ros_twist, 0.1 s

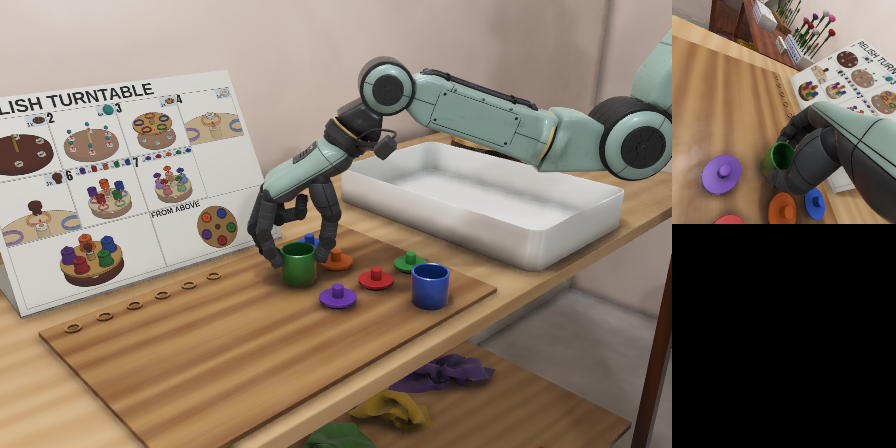R 520 504 855, 0 0 -100, 65 76 0, 43, tips 20 24 149, 31 86 150, 8 87 150, -13 49 74. Base. Camera -123 1044 1245, 67 -64 -38, -69 -72 -1

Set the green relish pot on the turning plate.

twist: {linear: {x: 0.003, y: -0.003, z: 0.066}, angular: {x: 0.00, y: 0.00, z: 0.00}}
gripper: {position: 0.028}
thumb: {thumb_x: 0.000, thumb_y: 0.000, thumb_z: 0.000}
index: {index_x: 0.000, index_y: 0.000, index_z: 0.000}
middle: {middle_x: 0.000, middle_y: 0.000, middle_z: 0.000}
ring: {ring_x: 0.000, ring_y: 0.010, ring_z: -0.011}
cmd_vel: {linear: {x: 0.000, y: 0.000}, angular: {z: 0.00}}
